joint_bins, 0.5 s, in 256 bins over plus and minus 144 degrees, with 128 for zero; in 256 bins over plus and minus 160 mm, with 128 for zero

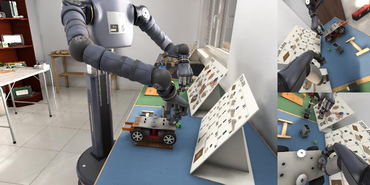R joints 62 24 -78 54 105 -59 -72, 599 -106 854, 0 -1 -100, 4 100 -1, 16, tips 15 32 123, 24 63 125, 6 63 124, -10 40 61, -21 40 55. L joints 17 46 -35 116 51 -62 -6, 449 169 895, 0 0 -100, -67 74 0, 37, tips 14 -20 125, 23 -73 125, 7 -73 125, -10 -40 66, -21 -39 59. Torso joints 779. Base. Camera 996 -686 1216, -68 66 -33, 70 72 0

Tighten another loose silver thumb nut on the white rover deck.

129 135 119 147 98 147 188 4 128 128 128 128 129 128 129 128 128 128 129 125 127 128 125 128 128 128 128 128 128 128 100 128 128 128 128 128 128 128 128 128 128 128 128 128 128 128 128 128 128 128
